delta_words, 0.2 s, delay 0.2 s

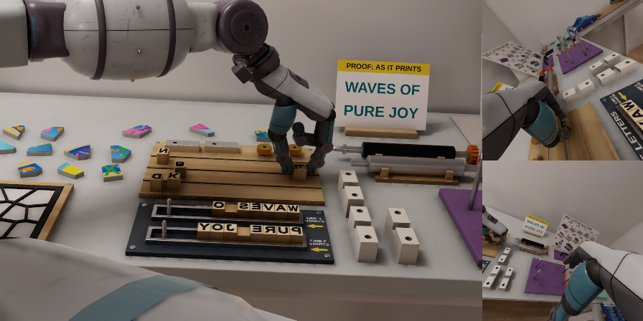R 384 189 651, 0 100 0, 37 0 93, 119, tips 21 -14 152, 30 130 154, 6 130 155. L 119 469 940, 0 100 1, -99 0 -13, 5, tips 21 -40 153, 24 -77 155, 9 -54 86. Camera 502, 2 45 90, 100 -5 0

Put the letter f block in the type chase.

R right 0 L left 13 up 40 near 12 cw 7 close 5t501489497i501512497m500500495
